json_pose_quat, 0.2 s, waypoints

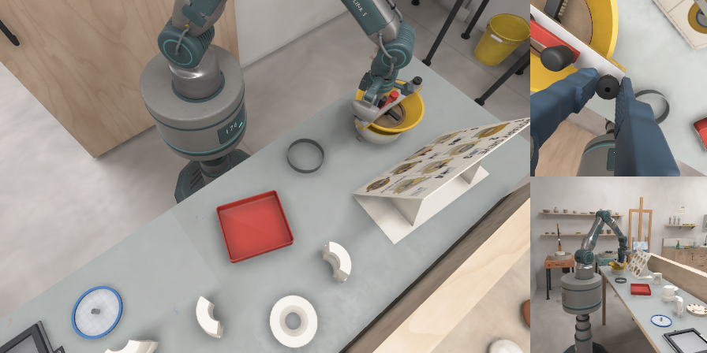R 544 165 169, 0 1 -100, 6 -100 -1, 26. Base. Camera 640 -478 928, -26 36 -90, 81 58 0
{"arm": {"position": [0.544, 0.165, 0.169], "rotation": [0.003, -1.000, -0.028, -0.002], "gripper": 0.026}, "base": [0.000, 0.000, 0.000]}

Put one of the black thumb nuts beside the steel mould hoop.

{"arm": {"position": [0.542, 0.150, 0.194], "rotation": [0.002, -0.993, 0.121, -0.003], "gripper": 0.000}}
